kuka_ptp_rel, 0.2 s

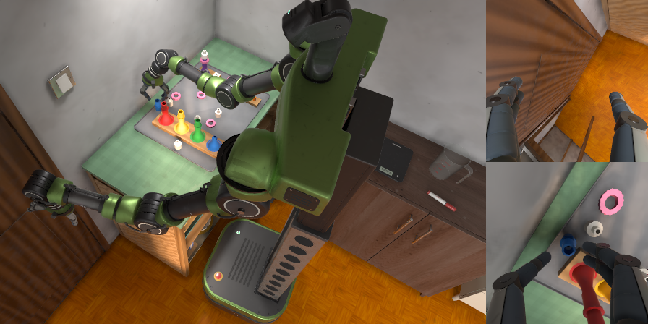R joints 14 35 54 32 -64 124, 712 -325 88, 0 0 -100, -82 -57 0, 48, tips 0 -33 146, 12 32 147, -12 32 146. L joints 12 35 65 0 -111 0, 707 354 145, 47 10 -88, -86 -18 -48, 126, tips 0 75 145, 12 -74 147, -12 -74 147. Torso joints 718. Base. Camera 4 596 1325, 14 -53 -84, -92 -39 9

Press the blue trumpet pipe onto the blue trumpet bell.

R: PTP_REL {A1 -0.03, A2 0.07, A3 0.02, A4 -0.04, A5 -0.06, A6 0.08}
R: GRIP(48.0)
